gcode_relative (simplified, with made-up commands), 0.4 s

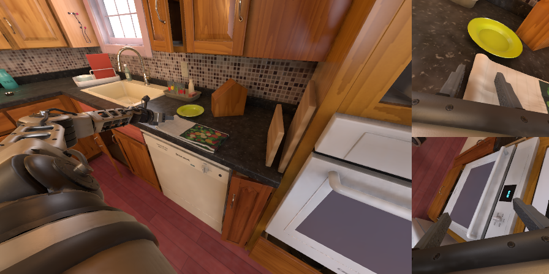R 342 -515 1230, 34 62 -71, 42 57 71, 110. L 511 662 948, 89 10 -45, 17 -98 12, 53. Head 39 36. Camera 108 55 1320, 63 51 -59, 63 -78 0

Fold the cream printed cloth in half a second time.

T1 G91 G1 X-0.1 Y-0.1 Z0.0
T2 G91 G1 X0.6 Y0.4 Z-8.1
